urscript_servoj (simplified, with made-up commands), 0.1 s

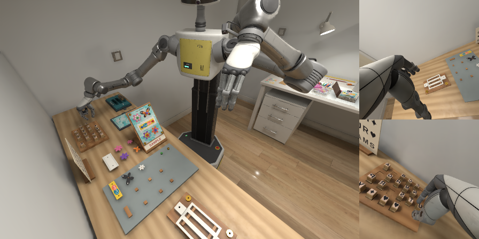R joints 20 44 -5 92 29 -74 29, 659 -533 98, -2 0 -100, 95 -31 -2, 10, tips 16 32 134, 16 70 136, 6 47 80, -11 43 71. L joints 55 71 -15 122 73 -103 50, 593 356 474, 0 0 -100, -100 0 0, 104, tips 9 10 133, 25 -112 135, 7 -113 135, -11 -113 131. Torso joints 797. Base. Camera 1015 451 712, -65 -43 -63, -52 85 -4
right: servoj([0.3427, 0.7674, -0.0918, 1.5971, 0.5103, -1.2953, 0.5018])
right: rq_move(231)
right: set_thumb([0.016, 0.032, 0.134])
right: set_index([0.016, 0.070, 0.136])
right: set_middle([0.006, 0.047, 0.080])
right: set_ring([-0.011, 0.043, 0.071])
left: servoj([0.9558, 1.2425, -0.2572, 2.1246, 1.2758, -1.7940, 0.8763])
left: rq_move(0)
left: set_thumb([0.009, 0.010, 0.133])
left: set_index([0.025, -0.112, 0.135])
left: set_middle([0.007, -0.113, 0.135])
left: set_ring([-0.011, -0.113, 0.131])
set_torso([0.797])
set_base([0.000, 0.000, 0.0000])

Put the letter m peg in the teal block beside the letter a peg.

right: servoj([0.4720, 0.7243, -0.1562, 1.4308, 0.4837, -1.2385, 0.4817])
right: set_thumb([0.015, 0.032, 0.134])
right: set_index([0.016, 0.070, 0.135])
right: set_middle([0.007, 0.047, 0.080])
left: servoj([0.9548, 1.2432, -0.2554, 2.1249, 1.2775, -1.7938, 0.8766])
set_base([0.000, 0.000, 0.0001])
